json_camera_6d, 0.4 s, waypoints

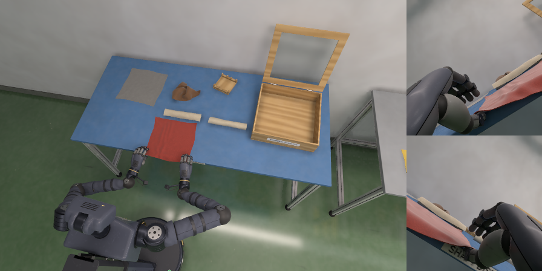R -115 148 1592, 8 -53 85, 0 -85 -53, 28, tips 15 26 125, 21 69 125, 4 70 125, -12 68 122, -28 72 109. L -360 106 1623, 31 -49 81, -14 82 55, 28, tips 15 -25 124, 21 -69 125, 4 -68 125, -13 -68 121, -28 -71 109. Base. Camera 2341, -4 -47 -88
{"right": {"position": [-0.115, 0.148, 1.592], "rotation": [-0.997, -0.045, 0.063, 0.005, -0.849, -0.529], "gripper": 0.028, "thumb": [0.015, 0.026, 0.125], "index": [0.021, 0.069, 0.125], "middle": [0.004, 0.070, 0.125], "ring": [-0.012, 0.068, 0.122], "little": [-0.028, 0.072, 0.109]}, "left": {"position": [-0.360, 0.106, 1.623], "rotation": [0.941, 0.283, -0.187, -0.139, 0.824, 0.550], "gripper": 0.028, "thumb": [0.015, -0.025, 0.124], "index": [0.021, -0.069, 0.125], "middle": [0.004, -0.068, 0.125], "ring": [-0.013, -0.068, 0.121], "little": [-0.028, -0.071, 0.109]}, "base": [0.000, 0.000, 0.000]}

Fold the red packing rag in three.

{"right": {"position": [-0.115, 0.149, 1.592], "rotation": [-0.997, -0.042, 0.063, 0.003, -0.851, -0.524], "gripper": 0.015, "thumb": [0.015, 0.034, 0.125], "index": [0.021, 0.061, 0.125], "middle": [0.004, 0.063, 0.125], "ring": [-0.012, 0.058, 0.122], "little": [-0.028, 0.064, 0.109]}, "left": {"position": [-0.360, 0.106, 1.623], "rotation": [0.939, 0.286, -0.189, -0.141, 0.824, 0.548], "gripper": 0.015, "thumb": [0.015, -0.032, 0.124], "index": [0.021, -0.061, 0.125], "middle": [0.004, -0.060, 0.125], "ring": [-0.013, -0.060, 0.121], "little": [-0.028, -0.063, 0.109]}, "base": [0.000, 0.000, -0.001]}
